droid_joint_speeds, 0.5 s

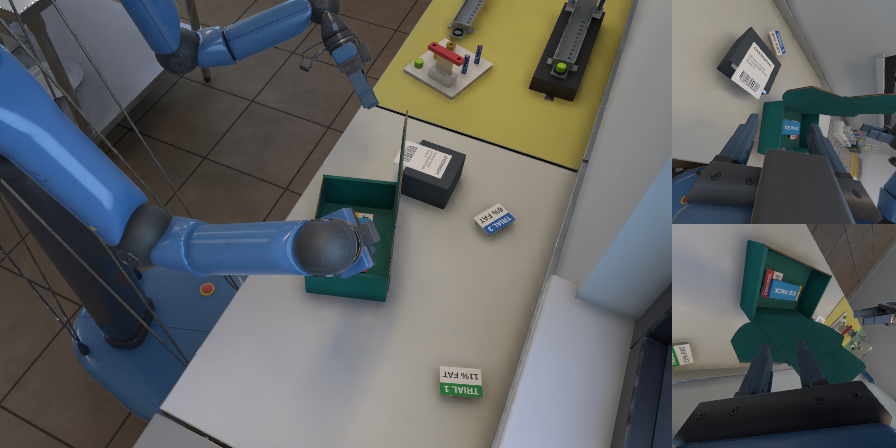R joints 12 23 95 42 -108 -20, 583 -177 1104, 18 61 -77, -48 74 48, 34. L joints 22 6 100 50 -85 -7, 563 225 1047, 53 -61 -59, -6 -72 69, 71. Torso joints 816. Base. Camera 613 -728 1900, -8 59 -81, 99 13 0

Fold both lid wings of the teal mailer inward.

[0.13, 0.35, -0.71, 0.15, 0.00, -1.77, 0.64, -0.08, 0.46, -0.54, 0.13, -0.33, -1.18, 0.64, 0.000, 0.000, 0.000, 0.000]
